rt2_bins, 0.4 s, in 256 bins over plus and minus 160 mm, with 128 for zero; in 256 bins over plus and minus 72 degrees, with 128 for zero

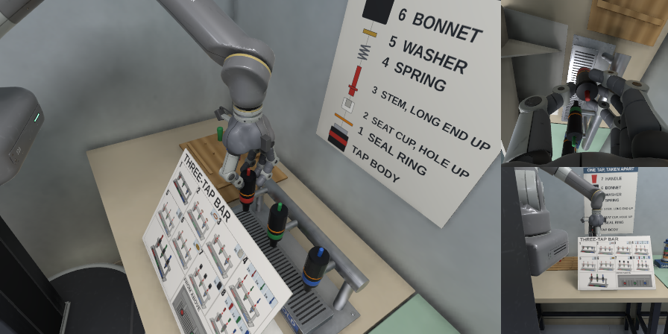R 625 -67 216, 5 3 -100, 88 46 6, 35, tips 0 -26 176, 30 16 175, 0 32 179, -30 15 175. Camera 473 -584 703, 22 73 -65, 97 -24 6

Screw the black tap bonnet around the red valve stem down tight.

0 128 128 128 128 128 128 183 128 115 131 128 131 128 128 143 131 128 132 128
